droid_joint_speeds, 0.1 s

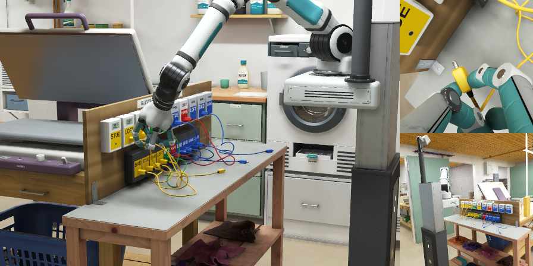R joints -51 48 93 -52 40 -68, 546 402 182, 50 -18 -85, -80 28 -53, 39, tips 0 28 100, 12 -1 143, 16 22 108, -16 22 108, -12 -3 143. Torso joints 831. Base. Camera -346 2102 562, 38 -91 -18, -92 -38 0

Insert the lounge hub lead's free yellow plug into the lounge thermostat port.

[0.22, -0.01, 0.04, -0.40, -0.46, -0.39, 0.76, 0.000, 0.000, 0.000, 0.000, 0.000, 0.000, 0.000, 0.000, 0.000, 0.000, 0.000, 0.000, 0.000, 0.000, 0.000, 0.000, 0.000, 0.000, 0.00]
